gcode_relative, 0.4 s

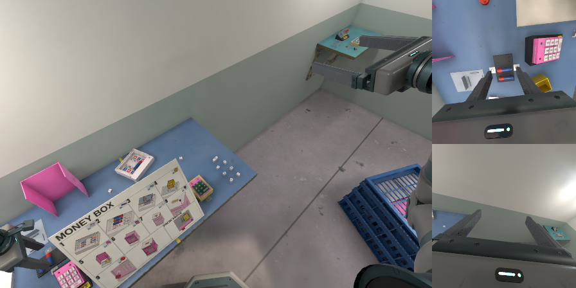R 567 -359 622, 93 23 -29, 31 -91 28, 128. L 325 593 63, 0 0 -100, -80 -60 0, 69. Base. Camera 129 -6 854, 63 -7 -77, -10 -99 0

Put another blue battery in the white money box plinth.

T2 G91 G1 X-1.0 Y0.4 Z-1.7 A0.0 B0.2 C-0.1 S69.2
